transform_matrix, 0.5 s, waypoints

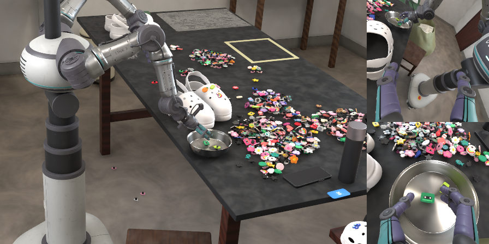R 421 -269 56, 73 -8 -68, 4 -99 16, 38, tips 0 -26 96, 8 23 97, -8 24 97. L 307 97 208, -23 -83 -51, -92 2 39, 83, tips 0 50 96, 8 -49 97, -8 -49 97. Camera -382 -1885 1004, 36 82 -45, 92 -38 6
right matrix: 0.685 0.037 0.727 0.421 0.138 -0.987 -0.080 -0.269 0.715 0.155 -0.682 0.056; gripper: 0.038; thumb: 0.000 -0.026 0.096; index: 0.008 0.023 0.097; middle: -0.008 0.024 0.097
left matrix: 0.313 -0.921 -0.230 0.307 -0.563 0.015 -0.827 0.097 0.765 0.388 -0.514 0.208; gripper: 0.083; thumb: 0.000 0.050 0.096; index: 0.008 -0.049 0.097; middle: -0.008 -0.049 0.097

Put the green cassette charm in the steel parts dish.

right matrix: 0.686 0.037 0.727 0.371 0.138 -0.987 -0.080 -0.264 0.715 0.155 -0.682 0.111; gripper: 0.037; thumb: 0.000 -0.025 0.096; index: 0.008 0.024 0.097
left matrix: 0.313 -0.922 -0.230 0.307 -0.563 0.015 -0.827 0.097 0.765 0.388 -0.514 0.208
